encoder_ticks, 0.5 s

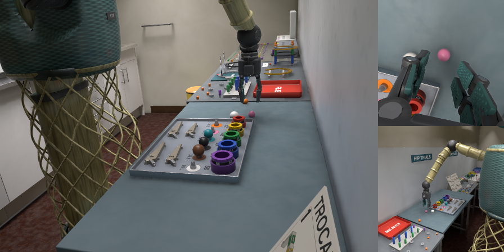R joints 111 -1 30 92 -54 -35 -32, 729 49 88, 0 -1 -100, 100 7 0, 48. Torso joints 819. Base. Camera 920 -1125 431, -34 87 -35, 94 33 -9
3310,2034,2390,3093,1431,1651,1682,48,819,0,0,2048

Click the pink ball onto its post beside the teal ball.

3294,2021,2388,3074,1431,1656,1684,48,819,0,0,2048
